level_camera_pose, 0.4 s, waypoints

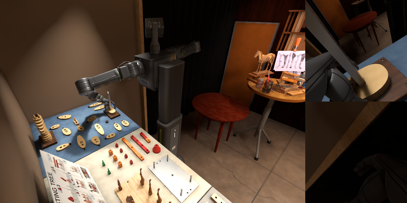R 43 557 1671, 0 100 0, -84 0 55, 65, tips 12 0 104, 20 78 105, 6 78 106, -8 34 56, -18 33 50. L -376 746 1141, 18 97 -17, -77 3 -63, 65, tips 13 0 105, 20 -78 106, 6 -78 105, -8 -34 54, -18 -33 48. Base. Camera 789, -1 51 86, 100 2 0
R511639668500600500416500555065t500500500i500500500m500500500r500500500l500500500 L406686535518597483423503437065t500500500i500500500m500500500r500500500l500500500 B500500500

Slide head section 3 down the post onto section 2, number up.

L404681538518597482423503437076t500505500i500494500m500494500l501500501
